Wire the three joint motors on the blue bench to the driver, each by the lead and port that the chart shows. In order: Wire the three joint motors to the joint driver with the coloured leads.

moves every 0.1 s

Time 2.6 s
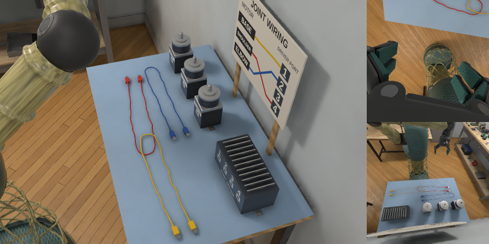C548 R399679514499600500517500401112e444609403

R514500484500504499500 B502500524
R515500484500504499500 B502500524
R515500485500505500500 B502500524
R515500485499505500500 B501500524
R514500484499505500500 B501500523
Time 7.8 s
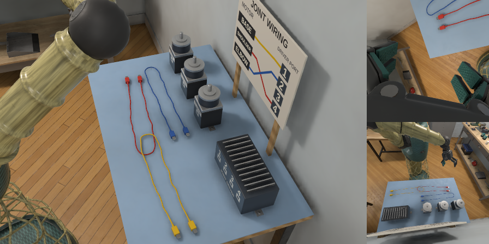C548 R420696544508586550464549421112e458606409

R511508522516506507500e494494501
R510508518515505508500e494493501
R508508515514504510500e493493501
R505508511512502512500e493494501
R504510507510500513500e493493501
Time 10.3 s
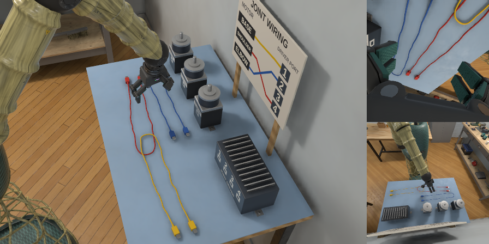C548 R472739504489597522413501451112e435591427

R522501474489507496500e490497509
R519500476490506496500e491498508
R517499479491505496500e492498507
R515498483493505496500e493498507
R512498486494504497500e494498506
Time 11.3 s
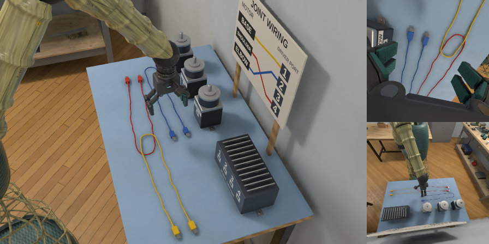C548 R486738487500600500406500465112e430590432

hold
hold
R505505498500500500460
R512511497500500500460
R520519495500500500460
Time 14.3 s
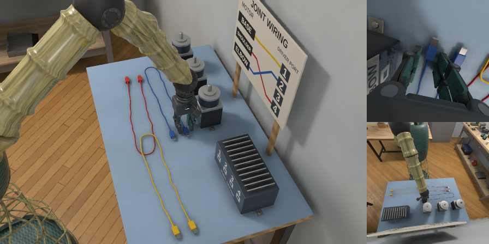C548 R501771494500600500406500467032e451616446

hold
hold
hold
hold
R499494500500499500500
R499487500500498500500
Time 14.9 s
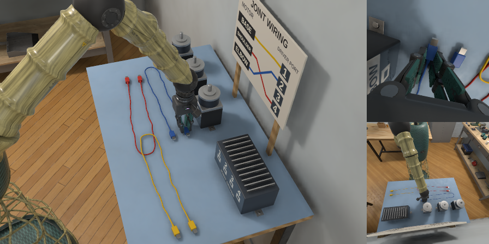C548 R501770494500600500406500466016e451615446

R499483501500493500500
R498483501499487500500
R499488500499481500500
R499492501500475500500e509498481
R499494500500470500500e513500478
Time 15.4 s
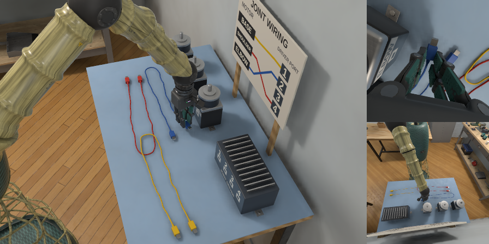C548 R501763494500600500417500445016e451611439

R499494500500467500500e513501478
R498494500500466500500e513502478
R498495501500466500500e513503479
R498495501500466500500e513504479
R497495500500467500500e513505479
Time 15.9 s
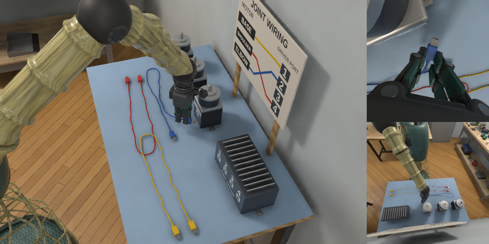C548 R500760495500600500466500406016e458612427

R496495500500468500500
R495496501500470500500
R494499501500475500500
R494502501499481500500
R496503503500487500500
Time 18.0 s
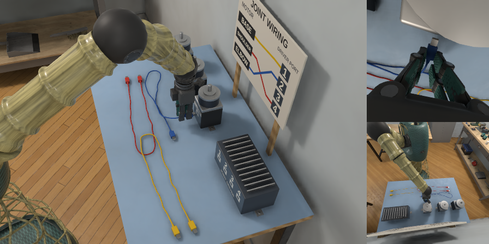C548 R501760499500600500530500405016e465619421

R504500503
R505500502
R505499502
R505499502
R506499502
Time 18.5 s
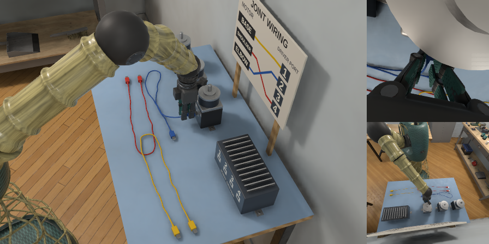C548 R503761500500600500530500405016e466620422

R507499502
R507499502
R507499502
R508499503
R508499503
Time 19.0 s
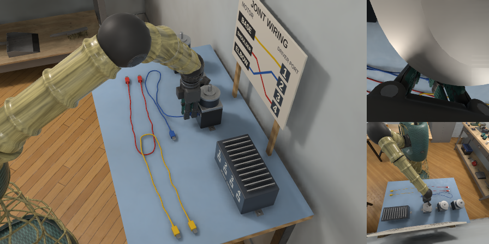C548 R506760501499600499530500405016e467622422

R508499502
hold
R508500502501500498500
hold
hold
R504500501
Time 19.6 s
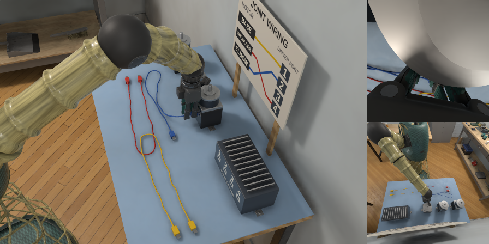C548 R506760501498600499530500405016e468623422

R499499500
R497499499
hold
hold
R499499500
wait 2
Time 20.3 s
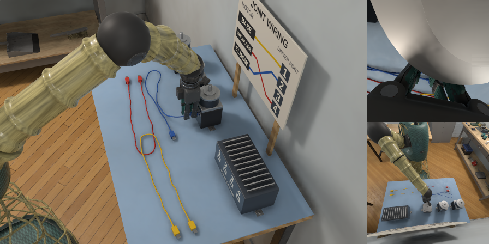C548 R506761501500600500530500405016e467621422

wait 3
R499499500
hold
R499499500500500500517
hold
hold
R500500500
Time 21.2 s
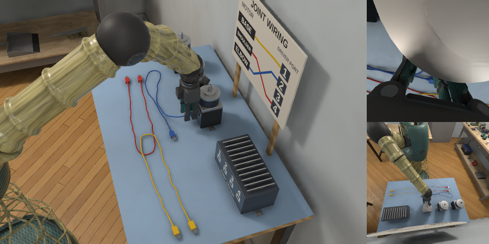C548 R506760501500600500530500405034e467621422

R500500500
R497494497
R492486493
R488482486500501500500
R487481480500504500500
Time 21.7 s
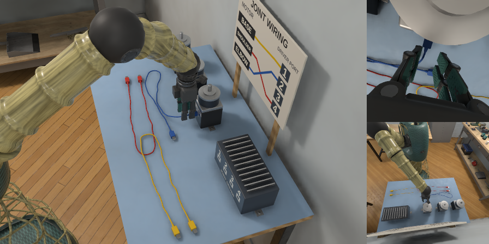C548 R502755496500600500529500404034e464616418

R488487477500509500500
R490496478500516500500e490485491
R492502482499523500500
R495503486499530501500
R495503489500534501500
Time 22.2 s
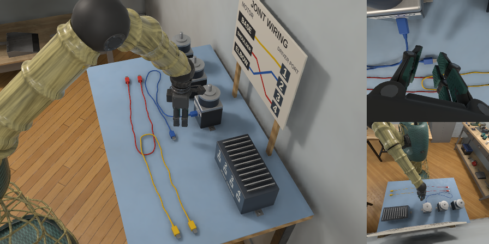C548 R498754486500600500487500401034e457607417

R495503489500535500500e484489516
R496504489500536500500e484491518
R495506490500537500500e485492520
R495507491500536500500e485494520
R496507491500535500500e486496520
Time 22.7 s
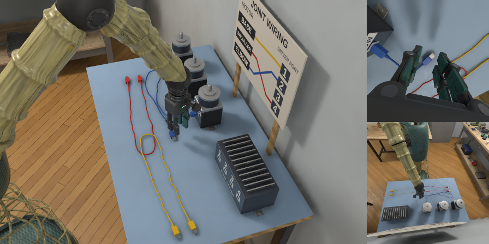C548 R495757481500600501426500433034e449602427

R496508490499531500500e489498518
R495508490500526500500
R496509492500519500500
R497509494500511500500
R498508496500505500500
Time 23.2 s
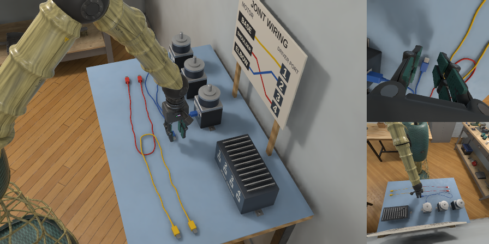C548 R493762476500600500406500465034e445602434

R499505499
R499502500
hold
hold
R495505514
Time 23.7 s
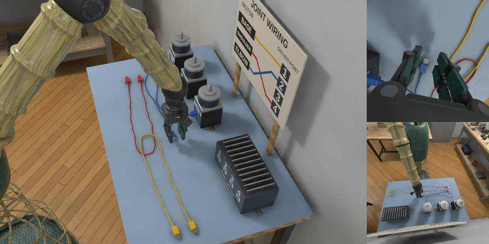C548 R493763476500600500406500465034e446603435

R490510527500501500500
R489513529499501500500
R491513523
R495511514
R497509506
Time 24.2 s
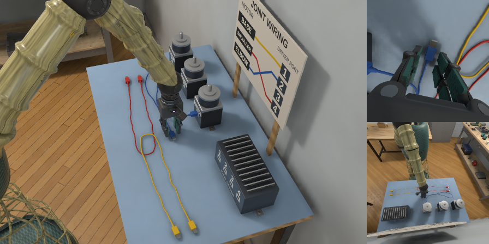C548 R489770489500600499406500466034e444609447

R499506502
R499503501
hold
hold
R500500500500500500466
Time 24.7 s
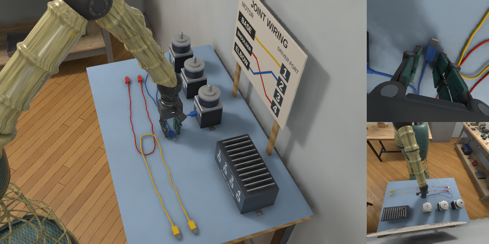C548 R488771489500600500406500466033e444610448

hold
hold
hold
hold
hold
R501492497500499500500
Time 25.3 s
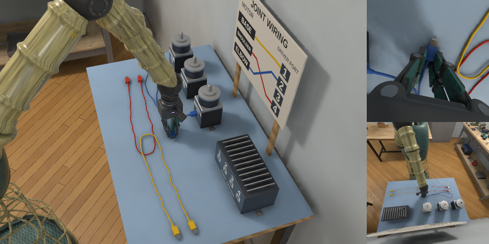C548 R488771489500600500406500466016e444610448

R503483494500497500500
R505474487500493500500e500483474
R508470480500488500500
R512473472500480500500
R514479464500474500500
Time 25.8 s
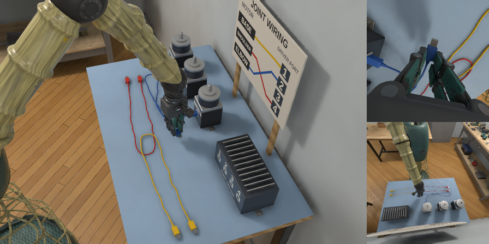C548 R493757478501600500418501443016e445601432

R514487459499470501500
R515493456499467500500e520499444
R516498455499466500500
R515500455500466500500
R516500456500466500500
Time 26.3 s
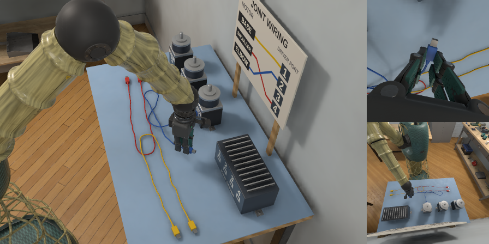C548 R500755456500600501461500408016e454601400

R516501456499466500500
R518502457499467500500e514515443
R521504460499470500500e513519445
R524507466499476499500e512521457
R525509474499482499500e512521469
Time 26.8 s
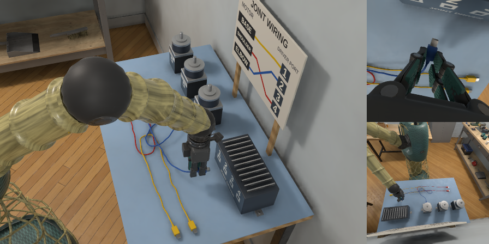C548 R511757433500600500519500402016e462610370

R522508486500488500500e511517483
R518506494500494500500e508512494
R511503498e505506500
R505500501e502502501
Re500500501
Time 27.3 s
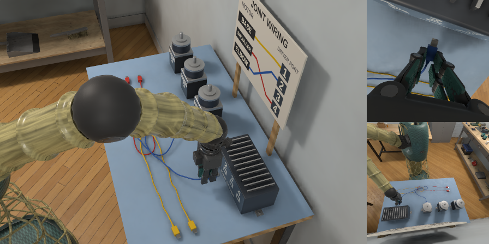C548 R520760429500600500530500405016e466616365

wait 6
R499499501500499500500
hold
hold
hold
R500500501
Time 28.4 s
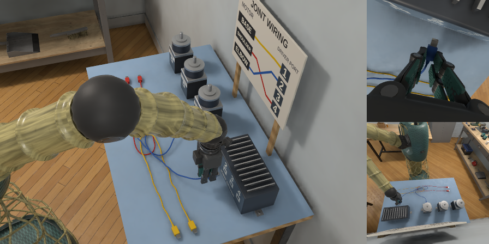C548 R520759429500600500531500405016e465616365

R502500503
R504500504
R504500504
R503501504
R503501504
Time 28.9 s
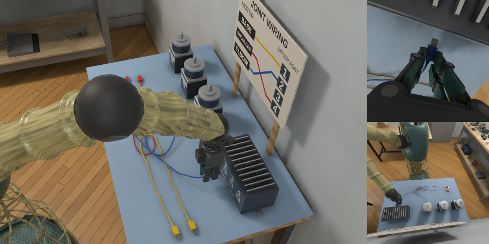C548 R522760431500600500531500405016e467617366

R504500504
R504500504
R504500504
R504500503
R504500502
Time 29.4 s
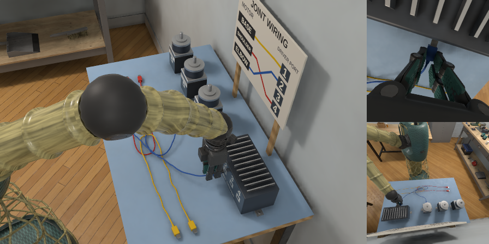C548 R524760433500600500531500405016e468618368

R504500502
R505499502
R505499502
R505499502500500499500
R506499502
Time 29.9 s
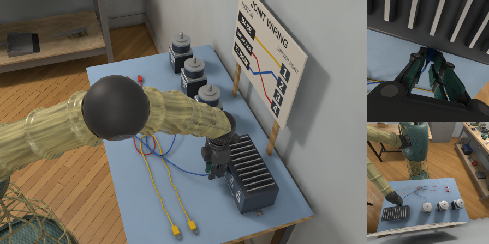C548 R527760434499600500531500405016e469620369

R507499503e503504499
R508499503
R509499503
R508499503
hold
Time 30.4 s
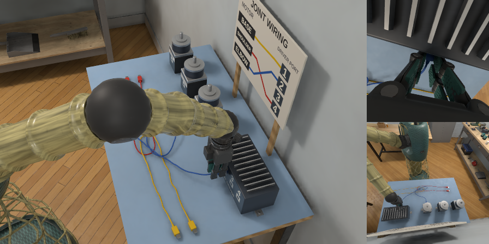C548 R528760434499600500531500405016e470622369

hold
R502499501
R498499500
R497499499
R497498500
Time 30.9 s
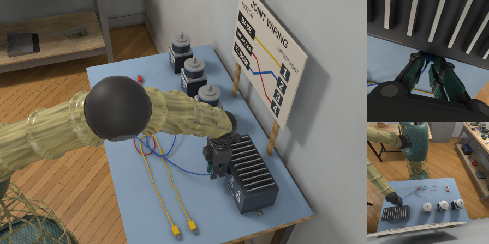C548 R528760434500600500531500405016e469620369

hold
hold
R499499500
hold
hold
hold
R499499500
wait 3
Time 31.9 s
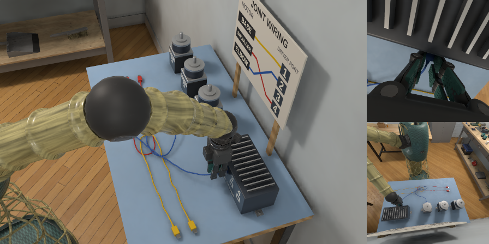C548 R528760434500600500531500405016e469620369

R499499500500500500517
hold
hold
hold
R499498500
R495491495
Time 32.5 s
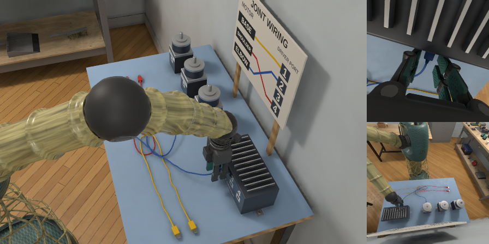C548 R528760434500600500531500405034e469620369

R491484489500501500500
R488481480500503500500
R487482473500506500500e483485476
R487489468500512500500e483486478
R489496465499519501500e484486486
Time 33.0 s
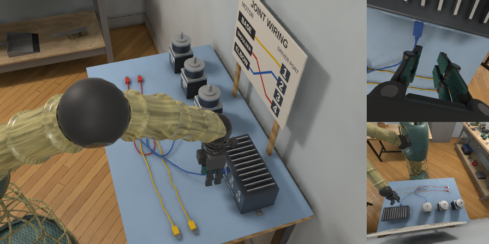C548 R522752422501600501520501402034e461612358

R491500467499526501500e486485495
R491501469499531500500e487484502
R491501470499534500500
R491502470500536500500
R492503471500536500500
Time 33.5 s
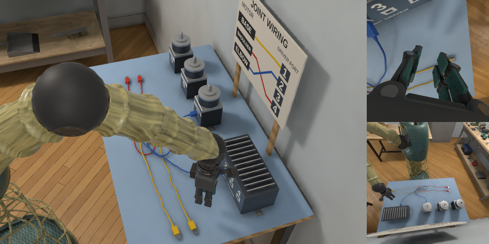C548 R517753404501600501462501408034e453603359

R492505470500536501500e492489511
R492507471499536500500e494492510
R491509471499533500500e497494511
R491512473500529500500e500497510
R492513476500523500500e502500507
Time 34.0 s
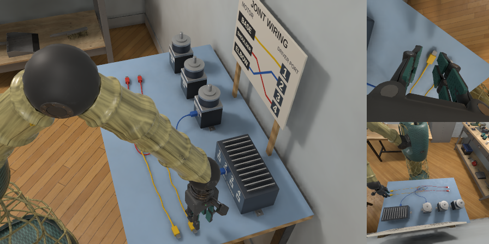C548 R512758388500600501414501450034e451599364

R494512482499516500500e504503504
R496510489499509500500e504504502
R497507494e504503502
R499504499500501500500e503502502
hold
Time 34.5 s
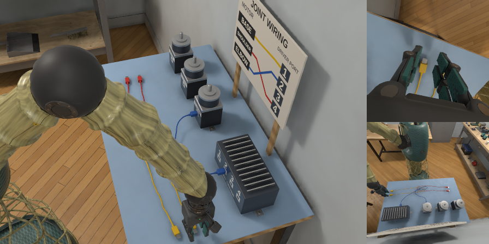C548 R510763382500600500407500465034e453601365

hold
hold
R498500502500499500500
R495504514500496500500
R491508526500494500500
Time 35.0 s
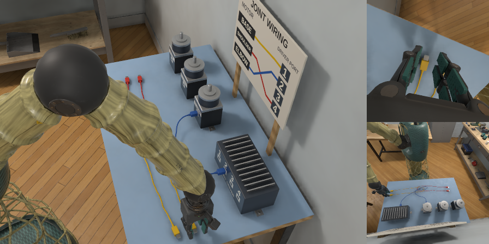C548 R509764387500600500408500461034e453601367

R490511527
R490513522500499500500
R493511514
R496508507
R498505503
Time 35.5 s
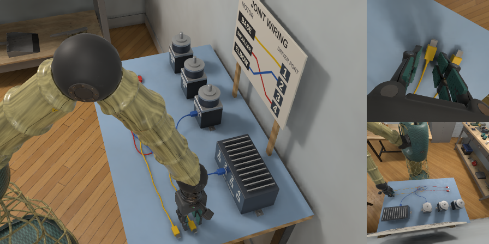C548 R505770395500600500409500459034e457604377

R499503501
hold
hold
R500499500500500500466
hold
hold
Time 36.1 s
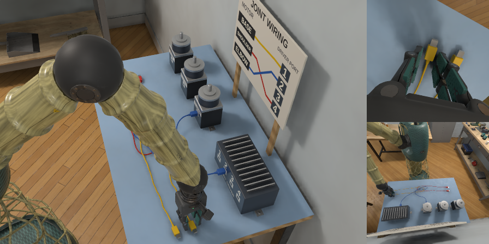C548 R505771395500600500409500459022e458604377

hold
hold
hold
R499491504500499500500
R497481509
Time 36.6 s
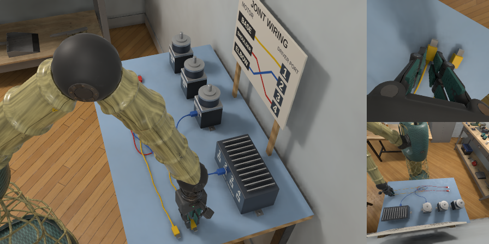C548 R505768396500600500409500459016e457603377

R494472520500497500500e482482503
R492467531500494500500e480480507
R490472543500492500500e483483517
R487481553500490500500e489488525
R486490559500488500500e494495531
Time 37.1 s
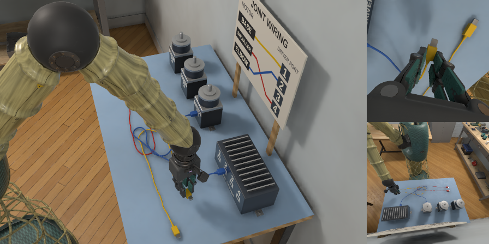C548 R500755418501600500416500446016e448594385

R485496561500487500500e498499532
R484499561501486501500e500503532
R485500562501485501500e501504532
R485500562501485500500e501505531
R485500562501485500500e501506530
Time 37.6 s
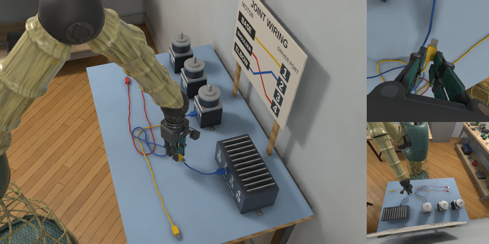C548 R492754452500600499434500425016e447595405

R484500562501484500500e501508530
R485500562501483500500
R485500561501483500500
R484500561501483501500
R485500562501483500500e503513527
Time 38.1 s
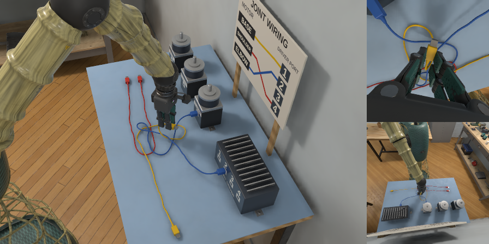C548 R485754483500600499458499409016e447600424

R485500562501483500500
R485500561501484500500
R485500561501484500500
R485499562501484500500e501519530
R485500561501484500500e501521529
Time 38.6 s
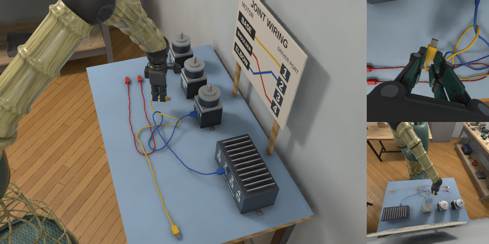C548 R476754521500600499492499400016e447609442

R485500560501485500500e499522531
R485500561501486500500e497523533
R485500562501486500500e496524534
R486501561501487500500e495526534
R489503558501489500500e495528533
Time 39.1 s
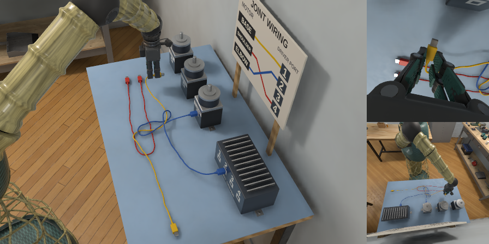C548 R469755555500600499518499402016e446622461

R493505554501490500500e495531532
R500507547501492499500e496532528
R506509538501494499500
R510509527501496500500
R510507517501498500500
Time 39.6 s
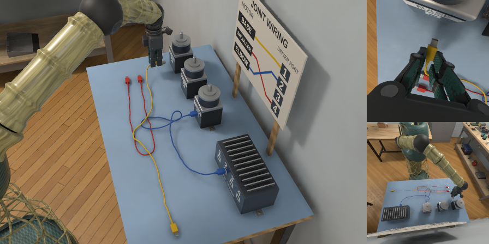C548 R470758575499600499530500405016e444639475

R508504508
R505501502
R503499500
R501499500
hold
hold
